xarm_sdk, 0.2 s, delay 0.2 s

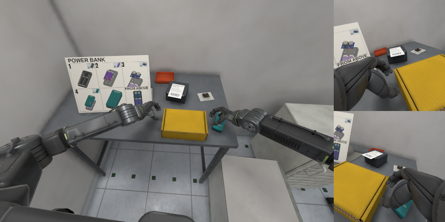R 558 -159 945, -1 52 -85, 100 5 2, 37, tips 13 15 104, 20 65 105, 5 65 105, -9 34 55, -18 33 50. L 556 104 953, 15 -49 -86, -99 -10 -12, 41, tips 13 -13 104, 20 -65 105, 6 -67 105, -8 -34 56, -18 -33 50. Base. Head 7 50. Camera 129 9 1502, 63 8 -77, 12 -99 0
right.set_servo_cartesian([558.3, -159.2, 944.9, 178.6, -31.6, 93.6])
right.set_gripper_position(387)
right.move_thumb(13.0, 15.5, 104.5)
right.move_index(20.0, 64.6, 105.2)
right.move_middle(5.2, 64.9, 104.9)
right.move_ring(-8.6, 33.8, 55.1)
right.move_little(-17.8, 33.0, 49.9)
left.set_servo_cartesian([555.6, 104.4, 953.4, -172.2, -30.0, -88.0])
left.set_gripper_position(427)
left.move_thumb(13.2, -13.1, 104.5)
left.move_index(20.1, -65.4, 105.1)
left.move_middle(5.6, -67.0, 104.9)
left.move_ring(-8.3, -33.9, 55.6)
left.move_little(-17.9, -32.7, 50.2)
base.move(0.0, 0.0, 0.0)
head.move(6.8, 50.3)

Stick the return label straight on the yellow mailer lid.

right.set_servo_cartesian([569.8, -134.2, 959.1, 175.6, -29.8, 110.6])
right.set_gripper_position(186)
right.move_thumb(12.6, 23.8, 104.5)
right.move_index(20.0, 54.2, 105.2)
right.move_middle(5.2, 54.7, 105.0)
right.move_ring(-7.9, 33.8, 55.4)
right.move_little(-18.0, 33.1, 50.3)
left.set_servo_cartesian([608.0, 76.8, 970.6, -152.4, -20.8, -100.0])
left.set_gripper_position(349)
left.move_thumb(12.6, -18.3, 104.2)
left.move_index(19.8, -61.9, 105.2)
left.move_middle(5.6, -63.2, 104.9)
left.move_ring(-9.1, -34.0, 55.5)
left.move_little(-17.4, -32.7, 49.7)
base.move(-0.1, 0.0, 0.0)
